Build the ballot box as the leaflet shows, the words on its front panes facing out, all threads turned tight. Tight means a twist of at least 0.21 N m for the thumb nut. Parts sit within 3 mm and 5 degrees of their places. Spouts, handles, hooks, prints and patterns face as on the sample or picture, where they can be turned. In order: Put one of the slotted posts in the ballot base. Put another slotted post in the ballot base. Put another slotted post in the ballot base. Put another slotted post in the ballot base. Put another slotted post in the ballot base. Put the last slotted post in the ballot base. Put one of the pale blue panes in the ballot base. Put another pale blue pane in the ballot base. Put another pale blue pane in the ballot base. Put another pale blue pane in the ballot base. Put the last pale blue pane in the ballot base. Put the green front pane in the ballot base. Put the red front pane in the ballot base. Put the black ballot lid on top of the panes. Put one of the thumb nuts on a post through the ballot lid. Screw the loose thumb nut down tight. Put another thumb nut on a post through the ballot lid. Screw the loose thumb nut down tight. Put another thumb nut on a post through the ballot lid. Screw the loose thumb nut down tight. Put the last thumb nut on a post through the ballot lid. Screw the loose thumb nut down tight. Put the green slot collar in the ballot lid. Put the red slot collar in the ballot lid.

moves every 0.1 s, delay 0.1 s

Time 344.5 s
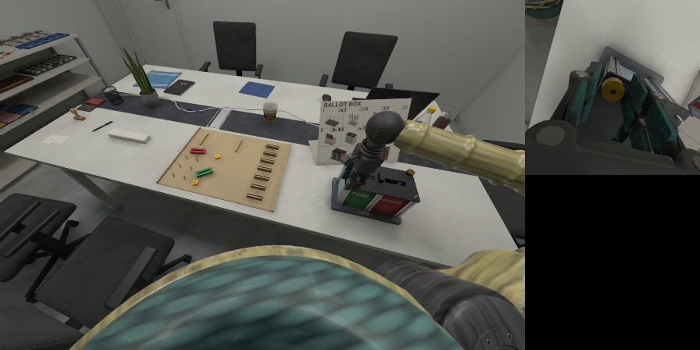C551 R581635353500600501497499600038e678580283 E485551

R500500500500453500500
R500499500500450500500
R499499500500449500500
R499500500500448500500
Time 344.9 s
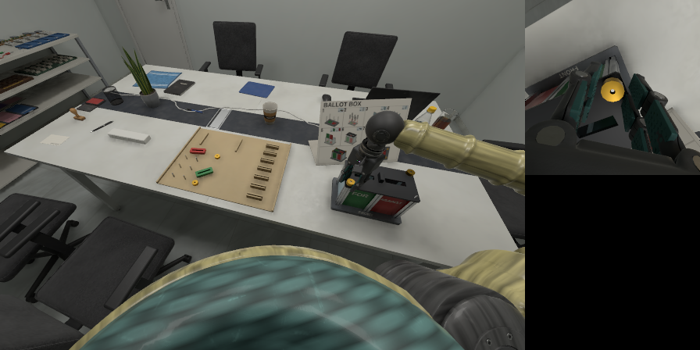C551 R581635353499600501430499572038e678580283 E485551

R500500499500449500500
R500499499500449500500
R499499500500449500500
R499500500500449500500
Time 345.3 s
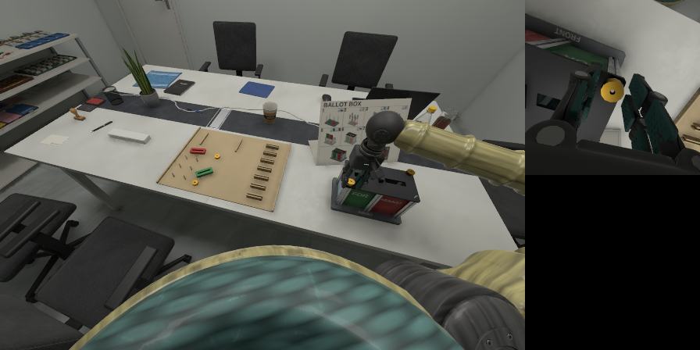C551 R581635353499600500400499503038e678580283 E485551

R499500500500448500500
R500499500501449500500
R500499500501449500500
R499500499500449499500
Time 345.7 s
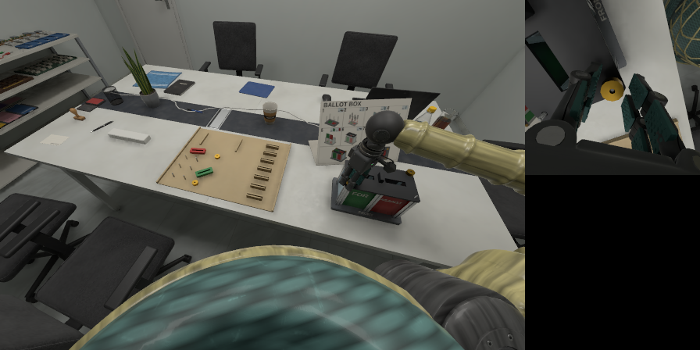C551 R581635353499600501427500431038e678581282 E485551

R499500499500449499500
R499500500500449500500
R500499500500448500500
R500499500500449500500
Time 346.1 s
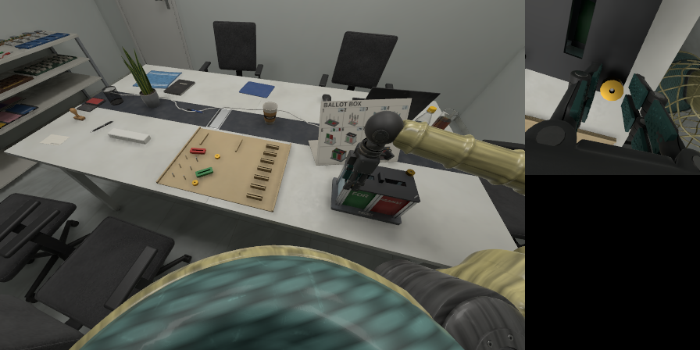C551 R581635353500600501497501400038e678580283 E485551

R499500500500449500500
R499500500500449500500
R500500500500449500500
R500500499500448500500
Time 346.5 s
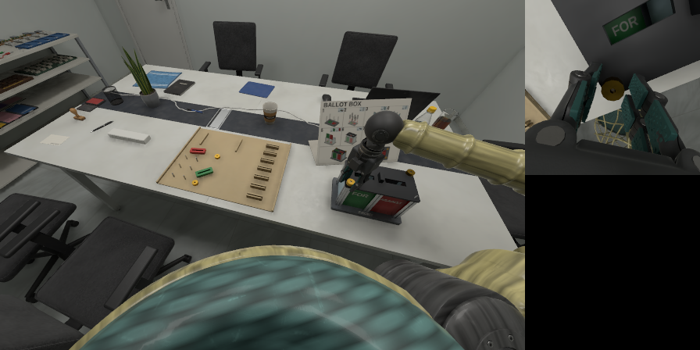C551 R581635354500600501568500427038e678580283 E485551

R499499499500449500500
R499499500501449500500
R499500500501449500500
R500500500500449499500
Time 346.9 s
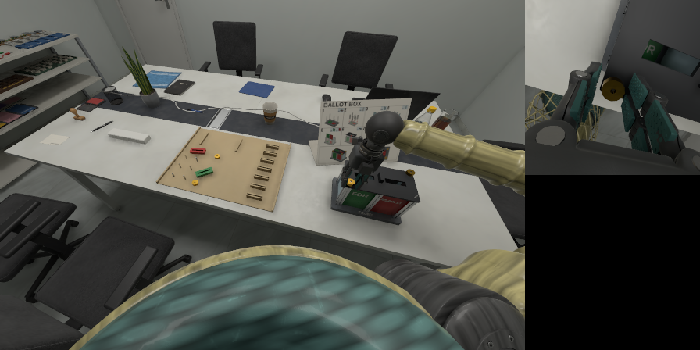C551 R581636353500600502600500496038e678581282 E485551

R500499500500450499500
R499499500500459500500
R499500499500469500462
R500500499500484500500
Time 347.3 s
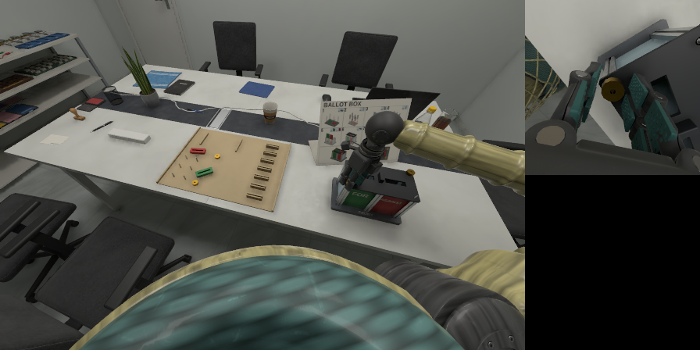C551 R581635353500600502583499555034e678581283 E485551

hold
R499499500500501500500
R499499500500504500500
R499499500500512500500
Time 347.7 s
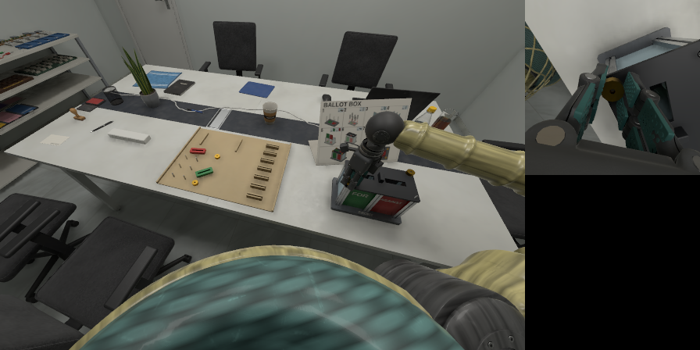C551 R581636353500600502582499557024e678581282 E485551

R499499500500522500500
R499499500500535500500
R499499500500546500500
R499499500500550500500
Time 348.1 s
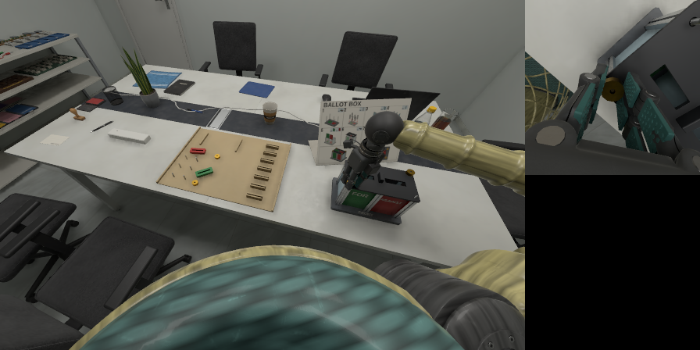C551 R581636353500600501600499510024e678581283 E485551

R499499500500551500500
R499499500500552500500
R499499500500552500500
R499499500500552500500
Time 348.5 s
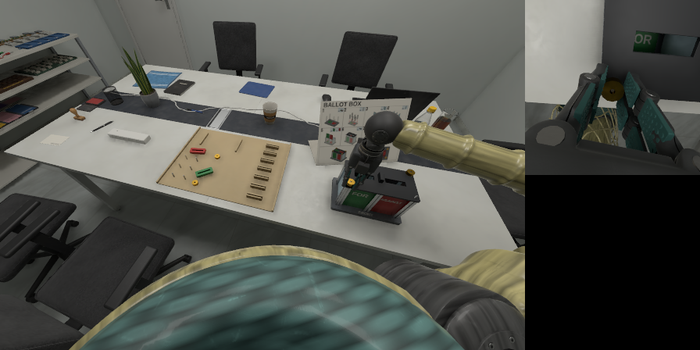C551 R581636353501600501578500437024e678581283 E485551

R499499500500552500500
R499499500500551500500
R499499499500551500500
R499500499501552500500
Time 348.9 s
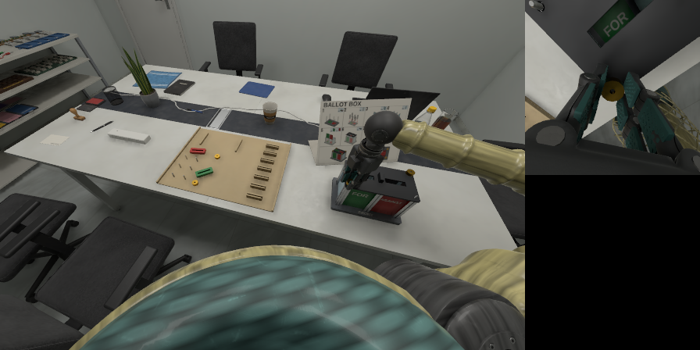C551 R581636353501600500510500401024e678581283 E485551

R499500499501551500500
R499500499500551500500
R499500499500551501500
R499500499500551500500
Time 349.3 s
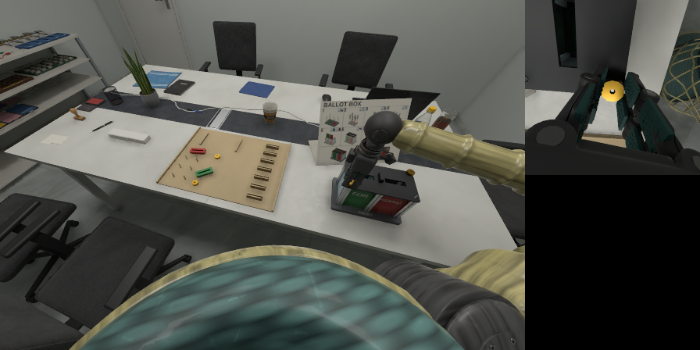C551 R581636353500600500438500422024e678581283 E485551

R499500499500551500500
R499500499500551500500
R499500499500551500500
R499500499500552500500
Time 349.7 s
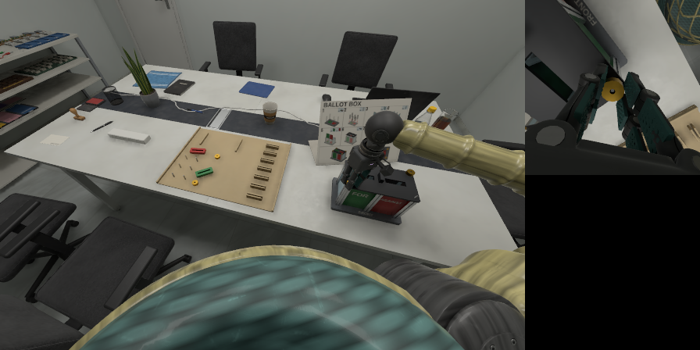C551 R581636353500600500401500488024e678581283 E485551

R499500499500551500500e500498500
R499500499500551500500
R499500499500551500500
R499500499500552500500
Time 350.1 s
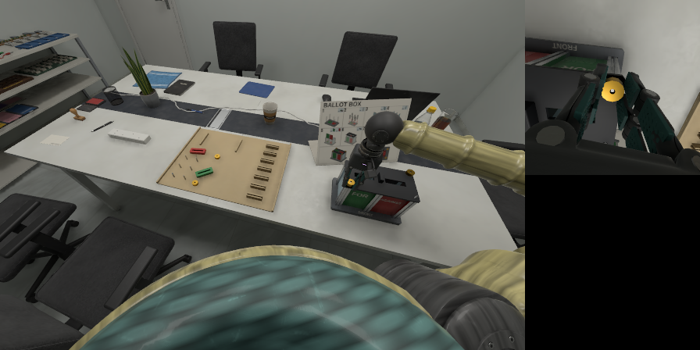C551 R581636353500600501421499561024e678581283 E485551

R499500499500551500500
R499500499500551500500
R499500499501550500500
R499500499501542500500
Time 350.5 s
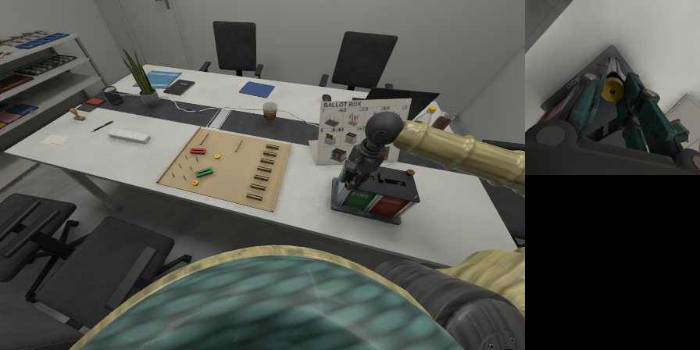C551 R581636353500600501486499599024e678581282 E485551

R499500500500531500500
R499500500500517500500
hold
hold
